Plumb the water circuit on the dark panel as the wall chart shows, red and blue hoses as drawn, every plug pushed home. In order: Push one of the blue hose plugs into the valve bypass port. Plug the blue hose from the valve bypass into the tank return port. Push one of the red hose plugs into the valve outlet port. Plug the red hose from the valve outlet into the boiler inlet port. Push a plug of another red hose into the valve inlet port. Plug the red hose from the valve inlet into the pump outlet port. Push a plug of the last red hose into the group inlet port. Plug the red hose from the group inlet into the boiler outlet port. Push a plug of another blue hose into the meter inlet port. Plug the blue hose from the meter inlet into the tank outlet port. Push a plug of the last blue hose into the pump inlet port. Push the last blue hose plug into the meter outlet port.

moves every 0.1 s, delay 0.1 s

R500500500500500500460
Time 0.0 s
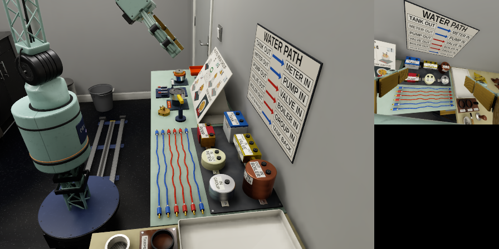C533 R493566460565573480497476403176e348439518

R500501501500499501460
R500503503500497502460
R501508506500494504460
R501512508500491506460
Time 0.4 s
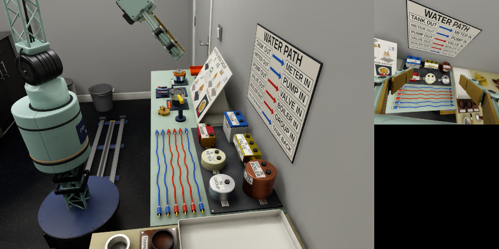C533 R493567460565574482501475403143e348439518

R501517511500488507460
R501520513500485508460
R502521514501484509460
R503521514502483509460
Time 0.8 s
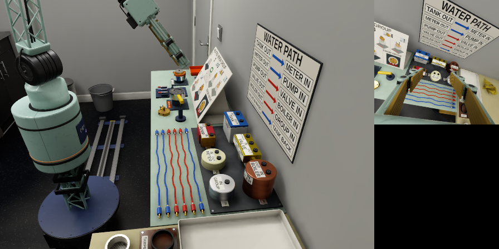C533 R493574465559581493521476405086e354440515

R502521514503483508460
R503521514503483507460
R502521514503483506470
R503522513504483506500
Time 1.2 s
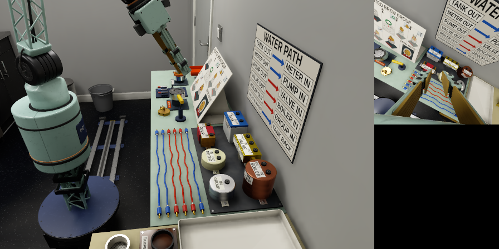C533 R494583471549587509547482413028e365442509

R502521513505482505500
R503521513506482505500
R502521513507483504500
R503521512507483503500
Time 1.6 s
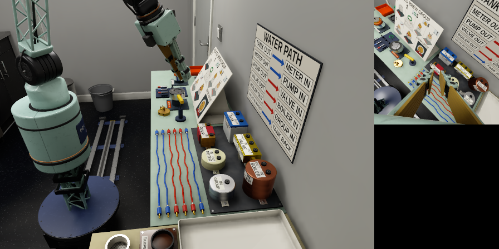C533 R495592477537589526568492428020e378446501

R502521512508483503500
R502520512508483502500
R503521512509483501500
R502521512510483501500
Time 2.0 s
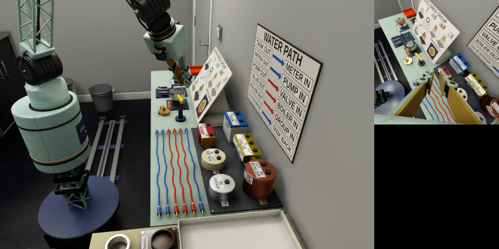C533 R496601482525587543585502447020e392453492

R503521512510484500500
R502520512511485499500
R502519512511485498500
R502520510512485498500
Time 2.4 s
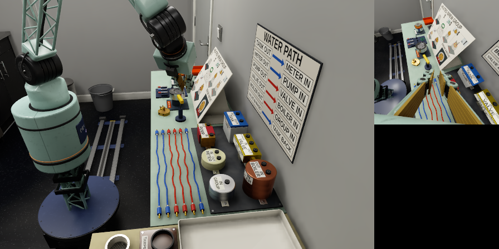C533 R497609488513579559595507469020e408462482

R502520511512486498500
R502520510513486497500
R502519511514487497500
R502520509514488497500
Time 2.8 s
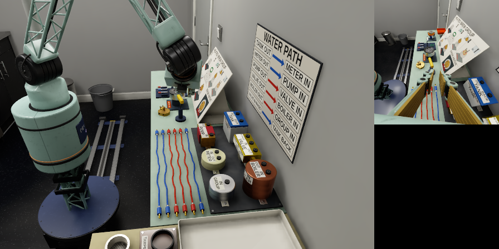C533 R498618492501568574599507492020e423475473

R501519509513489496500
R501516508512491496500
R501512506509493497500
R501509503506496498500
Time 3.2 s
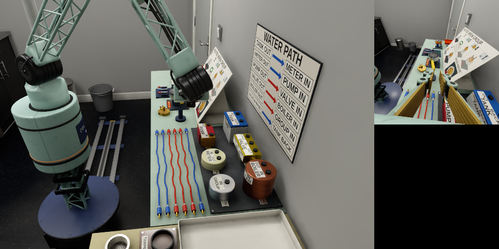C533 R499625496492554584600502508020e436490465

R500504502504498499500
hold
R500500500
hold
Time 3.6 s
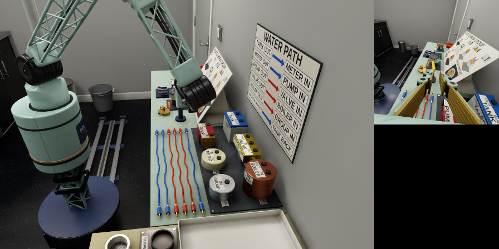C533 R499627496490550586599500512020e441495462

hold
R500503500
R500508500e500508500
R500516500e499515500
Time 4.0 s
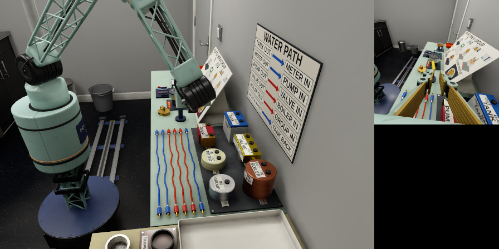C533 R499627496490550586599500511020e441495462

R500522500e500522500
R500526500e502525499
R500526500e502524499
R500522500e501521500
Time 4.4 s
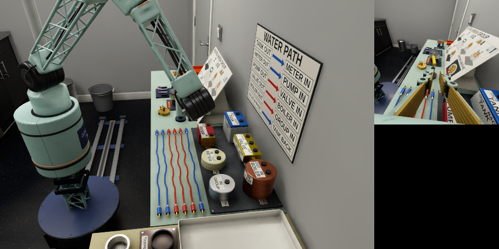C533 R499637496490550586599500511020e441504462

R500520500e499519500
R500519500e499519501
R500520500e499520501
R500522500e500521500
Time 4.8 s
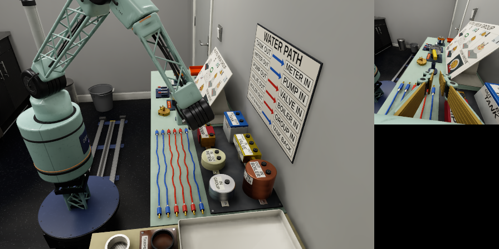C533 R499646496490550586599500511020e441513462

R500521500e500520500
R500518500e499519501
R500512500e496515502
R500506500
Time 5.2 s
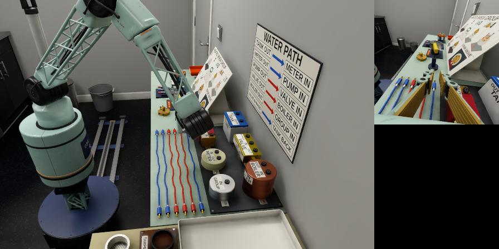C533 R499655496490550586599500511020e441522462

hold
hold
hold
hold
R500507500500502500500
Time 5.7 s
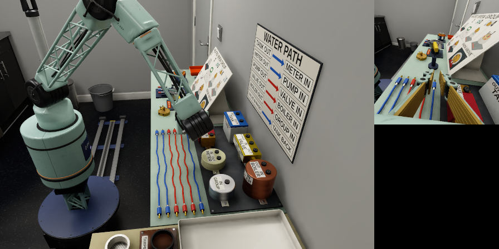C533 R499655496490550586599500511020e440524462

R499514500500503500500
R499520499500505499500
R499521499500505499500
R499519499
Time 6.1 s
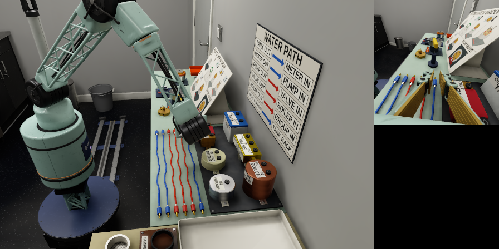C533 R499660496494550587600500507020e441525460

R501515500499501500500
R500510500
R500507500
hold
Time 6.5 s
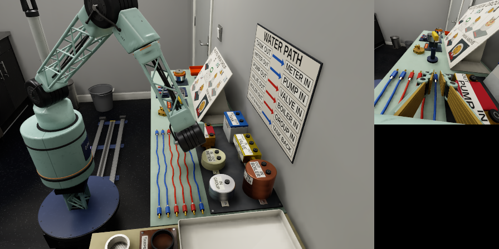C533 R498667496496550587600500504020e443529458

hold
hold
hold
R500500500500500500480
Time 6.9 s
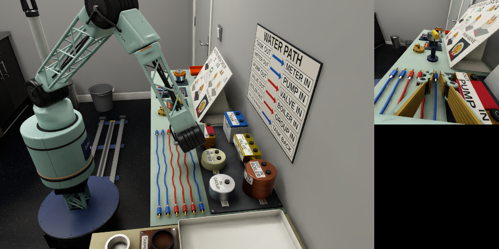C533 R498668496496550586600500504020e443529458

hold
hold
hold
hold
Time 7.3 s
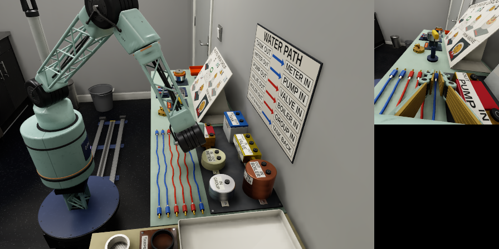C533 R498668496496550586600500504014e443529458

R500497500
R500493500
R499488500500501499500
R497485500500502497500
R495483498499503493500
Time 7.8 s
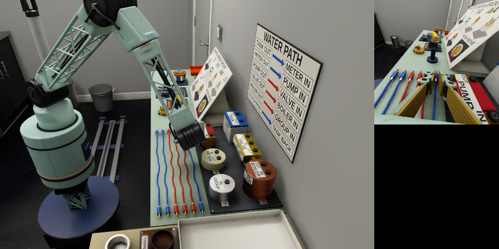C533 R498665496497550586600499504013e442527459

R494484496498504490500
R493487494497504487500
R493489493495504485500
R495489492494504485500
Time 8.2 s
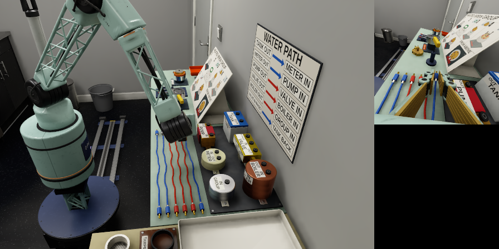C533 R496658495509552585599485499013e432517460

R498489491492503485500
R503490491490502485500
R506489492489501485500
R508489492488500486500
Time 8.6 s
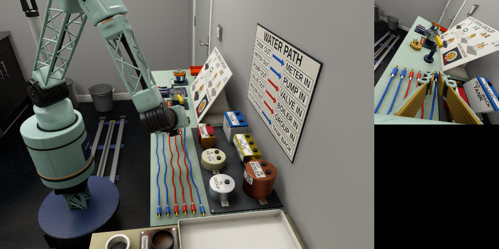C533 R495654491526556578592462497013e421507462

R509490492487500486500
R511490492487499487500
R512490491487499487500
R513491491486498488500
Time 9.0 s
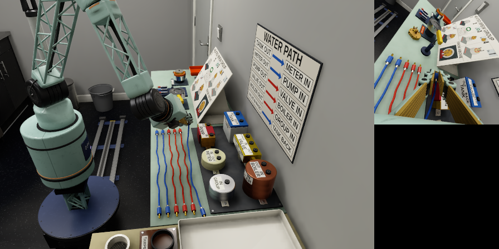C533 R499649488538563568582444506013e413499468

R513491492486497488500
R514491493485497489500
R515491492485496489500
R515491492485496490500
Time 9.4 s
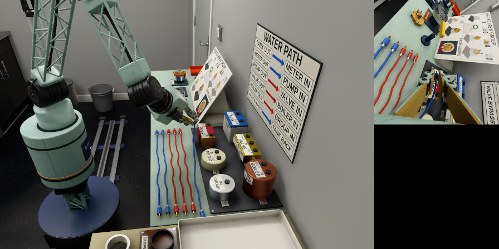C533 R505646484546568557571433522013e408493475

R516491491485495491500
R517491492484495491500
R518491491484494491500
R519491491484494492500
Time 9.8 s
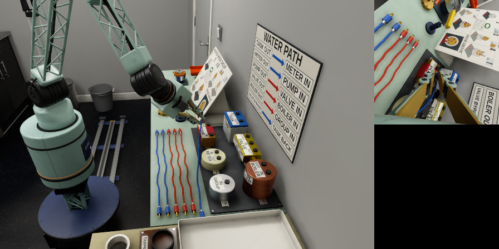C533 R512642481552572546559431543013e404489481

R520491490484494493500
R521491490484493493500
R521490489484493493500
R523491490484493494500
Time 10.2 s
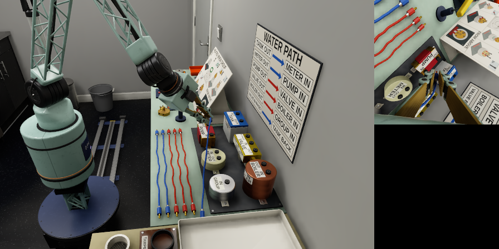C533 R520638476555576534546438564013e403487486

R524491489484492495500
R525491488484492495500
R526491488484492496500
R528491487484491496500
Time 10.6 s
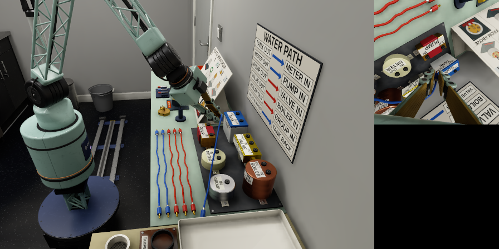C533 R530635471557579524532452582013e405487489

R531491487484491497500
R533493487484491498500
R534494488484491498500
R532499490485491499500
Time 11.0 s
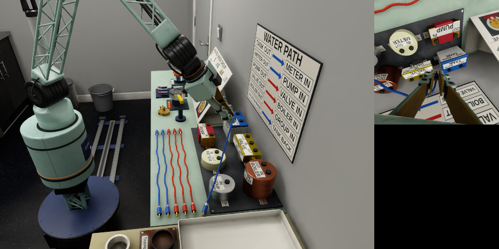C533 R543631466556581514518472594013e410490491

R528503492486492501500
R521508495488494502500
R513511497491496503500
R505510498494497502500
